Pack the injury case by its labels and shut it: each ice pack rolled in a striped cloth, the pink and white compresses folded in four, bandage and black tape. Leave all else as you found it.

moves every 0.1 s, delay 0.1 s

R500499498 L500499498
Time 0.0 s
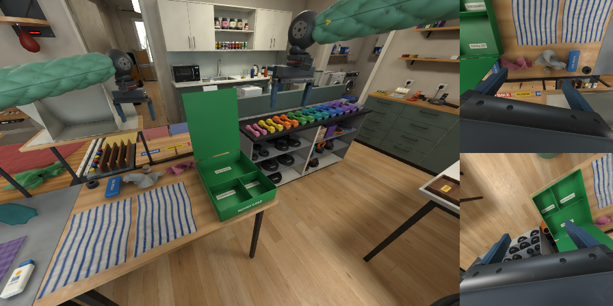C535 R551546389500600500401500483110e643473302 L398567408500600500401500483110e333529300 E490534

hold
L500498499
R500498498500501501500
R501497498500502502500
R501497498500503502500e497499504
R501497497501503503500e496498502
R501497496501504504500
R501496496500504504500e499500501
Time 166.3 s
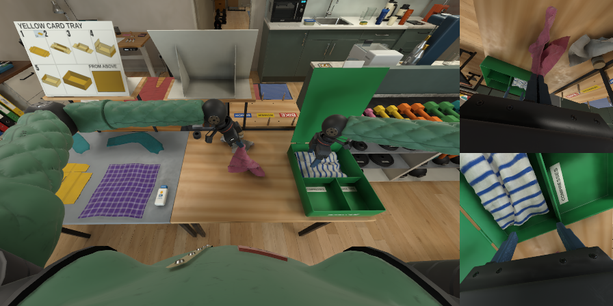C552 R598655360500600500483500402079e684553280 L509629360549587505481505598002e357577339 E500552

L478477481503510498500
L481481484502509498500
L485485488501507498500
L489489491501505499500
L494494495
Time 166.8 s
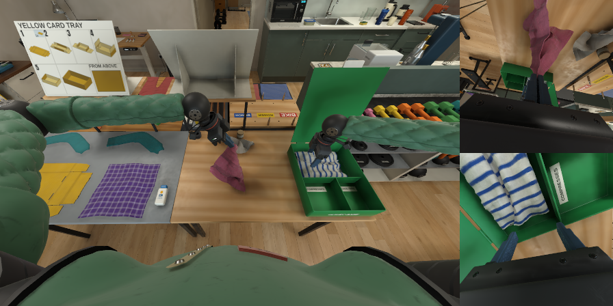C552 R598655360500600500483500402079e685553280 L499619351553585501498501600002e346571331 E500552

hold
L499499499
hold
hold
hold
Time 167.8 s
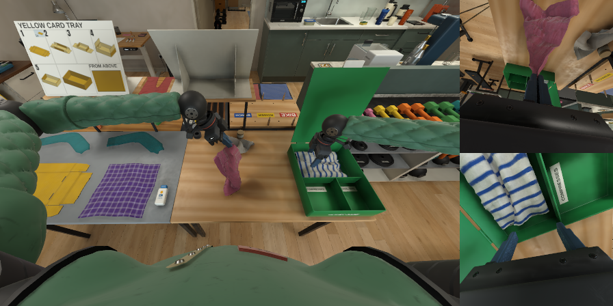C552 R598655360500600500483500402079e685553280 L498617350553585500500500600002e344570330 E500552

hold
hold
hold
hold
hold
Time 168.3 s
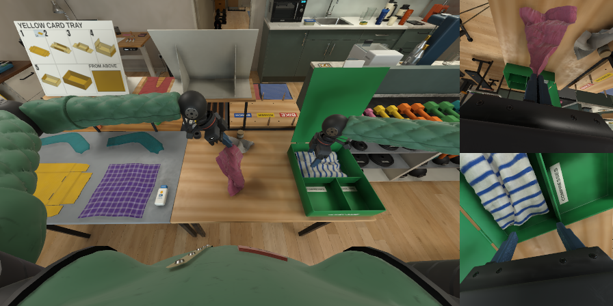C552 R598655360500600500483500402079e685553280 L498617350553585500500500600002e344570329 E500552

hold
hold
hold
hold
hold
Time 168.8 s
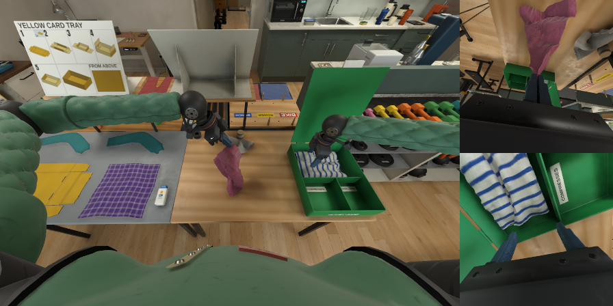C552 R598655360500600500483500402079e685553280 L498617350553585500500500600002e344570329 E500552

hold
hold
hold
hold
hold
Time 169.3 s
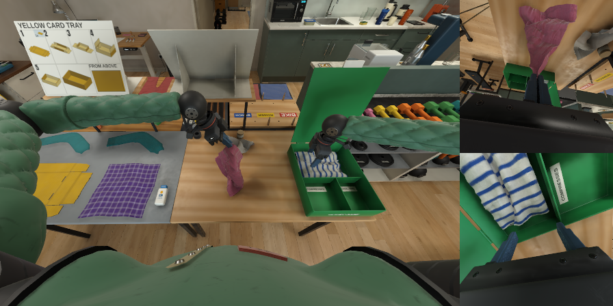C552 R598655360500600500483500402079e685553280 L498617350553585500500500600002e344570330 E500552

hold
hold
hold
hold
hold
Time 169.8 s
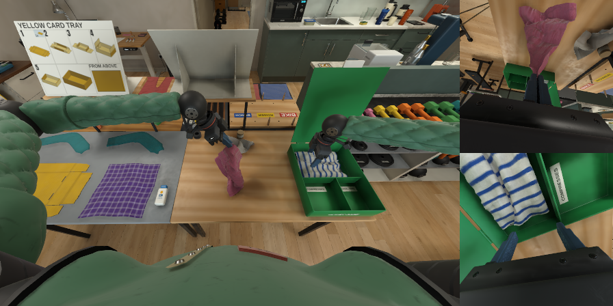C552 R598655360500600500483500402079e685553280 L498617350553585500500500600002e344570330 E500552

hold
hold
hold
hold
hold
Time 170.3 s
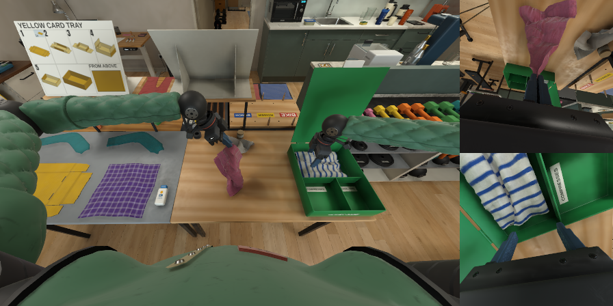C552 R598655360500600500483500402079e685553280 L498617350553585500500500600002e344570330 E500552

hold
hold
hold
hold
hold
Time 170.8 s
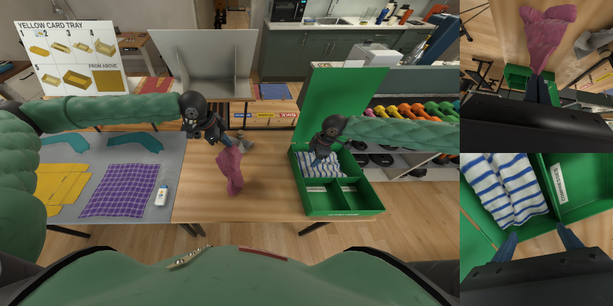C552 R598655360500600500483500402079e685553280 L498617350553585500500500600002e344570330 E500552

hold
hold
hold
hold
hold
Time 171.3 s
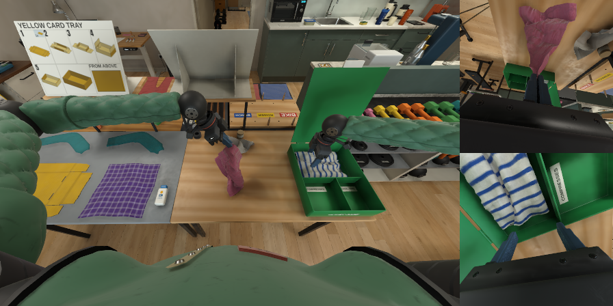C552 R598655360500600500483500402079e685553280 L498617350553585500500500600002e344570330 E500552

hold
hold
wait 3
R493496501500498503481 L499498498500502499500
R485493503500495506500 L499498498500504499500
R477491505500493510500 L499498498500507500500
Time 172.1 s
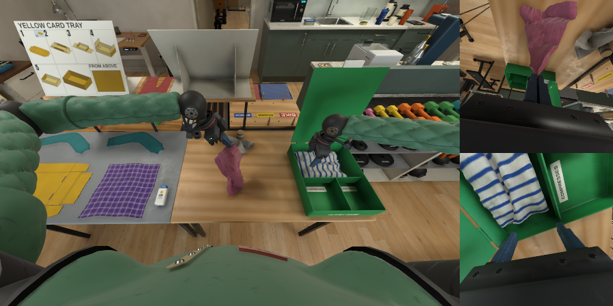C552 R596654360497600500485499401077e684553280 L498617350553585499502500600002e344571329 E500552

R472490505499491513500 L499497497500508500500
R470491505499490514500 L499496496500509500500
R469491505500489514500 L499496496500509500500
R470491504500490514500e493502516 L499497496500509500500
R470492504499490515500e493501517 L499497496500509500500
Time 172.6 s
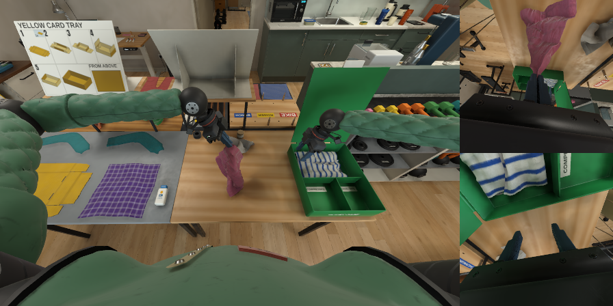C552 R582650363474597496503497400060e683554284 L498616349552585491517500599002e345570330 E500552

R471493503499490514500 L498497497500509500500
R471494502500489514500 L499496497500509500500e505498505
R472495500500490514500 L499497497500509500500e507498506
R473495499499490514500 L499497496500509500500
R472496498497489514500 L499497496500509500500
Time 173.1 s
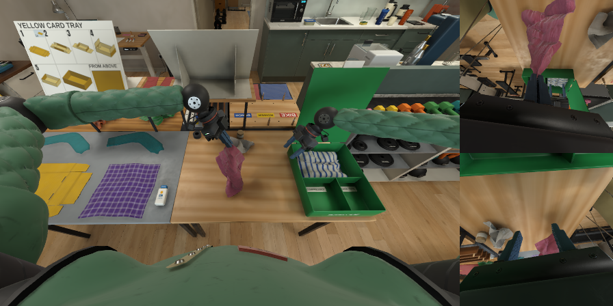C552 R567648365452587488522499402060e681556289 L498615348550585482533500594002e347569332 E500552

R473497497496489513500 L499496497500509500500
R473498496495489512500 L499497497500510500500
R474499495494489512500 L499497497500510499500
R475500495493489512500e482515528 L499496497500509499500
R475502495493489511500 L499496497501509500500
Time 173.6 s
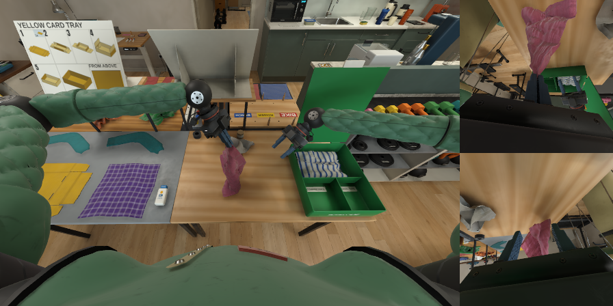C552 R554648363438572469542497409060e675563298 L498614347547584474549500587002e349569333 E500552

R475502495494489511500 L499496496501510500500
R476504494494489511500 L499497496500510500500
R477505494493488512500 L499497496500509500500
R478506494494488511500 L499497497500509500500
R480506493494490510500e477521523 L499497497500508500500e508499507
